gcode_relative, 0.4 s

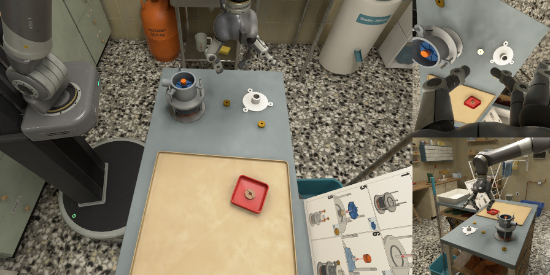R 622 -37 1047, -1 0 -100, 99 11 -1, 45, tips 0 -37 176, 30 121 160, 0 31 178, -30 121 160. Camera 476 -603 1563, 6 53 -85, 99 -14 -2

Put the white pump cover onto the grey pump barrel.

G91 G1 X79.8 Y-2.7 Z-62.2 A-0.1 B0.1 C-0.3 S43.6
M100 (thumb) 0.0 1.7 0.2
M100 (index) 0.0 -0.1 0.1
M100 (middle) 0.0 2.4 0.1
M100 (ring) 0.0 -1.4 1.9
